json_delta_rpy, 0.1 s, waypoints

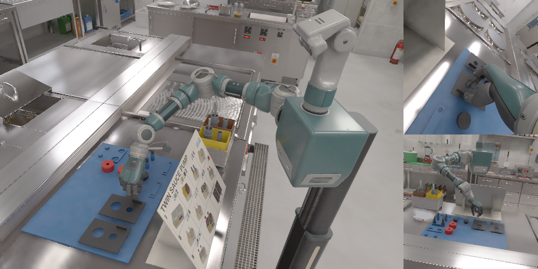R 570 -112 76, -1 1 -100, 36 93 0, 17, tips 15 31 124, 23 63 125, 6 63 125, -10 40 66, -22 39 60. Base. Camera 471 681 892, -13 -82 -57, -99 10 8

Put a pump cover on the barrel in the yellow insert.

{"arm": {"position": {"x": 1.0, "y": -0.6, "z": -11.1}, "grip": 0.19, "thumb": {"thumb_x": 0.1, "thumb_y": -0.2, "thumb_z": 0.0}, "index": {"index_x": 0.0, "index_y": -0.1, "index_z": 0.2}, "middle": {"middle_x": 0.0, "middle_y": -0.6, "middle_z": -0.4}, "ring": {"ring_x": 0.0, "ring_y": 0.0, "ring_z": 0.4}, "little": {"little_x": 0.9, "little_y": 0.0, "little_z": -0.4}}, "base": {"forward": -0.2, "left": -0.7, "turn_left": 0.0}}
